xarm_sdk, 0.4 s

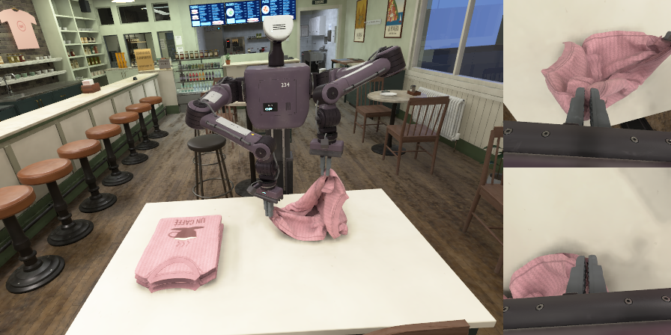R 455 -54 105, 0 1 -100, -59 -80 -1, 4. L 447 161 276, -1 0 -100, -36 -93 1, 7. Base. Camera 1413 -32 752, -91 -7 -42, -5 100 -7
right.set_servo_cartesian([455.3, -54.3, 105.4, -179.6, 0.0, -36.5])
right.set_gripper_position(30)
left.set_servo_cartesian([446.5, 161.1, 275.9, 179.7, 0.2, -21.0])
left.set_gripper_position(55)
base.move(0.0, 0.0, 0.0)

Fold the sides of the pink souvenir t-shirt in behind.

right.set_servo_cartesian([449.1, -75.6, 136.0, -180.0, 0.2, -44.4])
right.set_gripper_position(40)
left.set_servo_cartesian([446.4, 160.7, 276.1, 179.7, 0.3, -20.9])
left.set_gripper_position(56)
base.move(0.0, 0.2, 0.0)
